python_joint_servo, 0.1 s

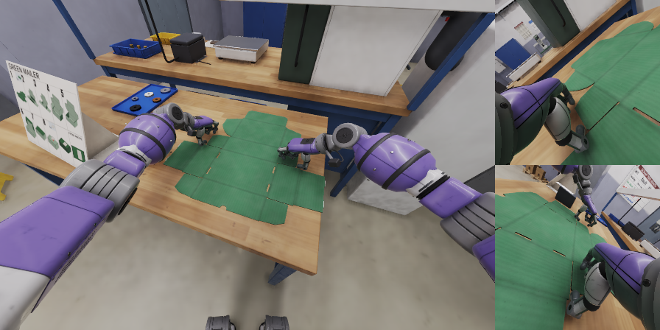R joints 76 44 -56 80 89 -49 -41, 579 -162 1, 7 12 -99, 52 84 14, 30, tips 15 16 107, 16 78 108, 6 43 74, -10 40 66. L joints 84 17 -36 42 62 -49 -34, 722 161 2, 12 -8 -99, -83 54 -14, 30, tips 16 -16 107, 16 -78 107, 6 -44 74, -10 -40 66. Torso joints 401. Base. Head 0 50. Camera 173 0 477, 64 0 -77, 0 -100 0
right.servo_j([1.327, 0.774, -0.985, 1.403, 1.559, -0.855, -0.722])
right.gripper.move(0.030)
right.move_thumb(0.015, 0.016, 0.107)
right.move_index(0.016, 0.078, 0.108)
right.move_middle(0.006, 0.043, 0.074)
right.move_ring(-0.010, 0.040, 0.066)
left.servo_j([1.464, 0.305, -0.624, 0.728, 1.075, -0.847, -0.592])
left.gripper.move(0.030)
left.move_thumb(0.016, -0.016, 0.107)
left.move_index(0.016, -0.078, 0.107)
left.move_middle(0.006, -0.044, 0.074)
left.move_ring(-0.010, -0.040, 0.066)
torso.move(0.401)
base.move(0.000, 0.000, 0.000)
head.move(0.000, 0.873)

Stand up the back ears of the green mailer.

right.servo_j([1.325, 0.772, -0.983, 1.401, 1.569, -0.863, -0.743])
right.gripper.move(0.031)
right.move_thumb(0.015, 0.015, 0.108)
left.servo_j([1.450, 0.319, -0.607, 0.742, 1.148, -0.896, -0.718])
left.gripper.move(0.031)
left.move_thumb(0.017, -0.015, 0.107)
left.move_middle(0.007, -0.044, 0.074)
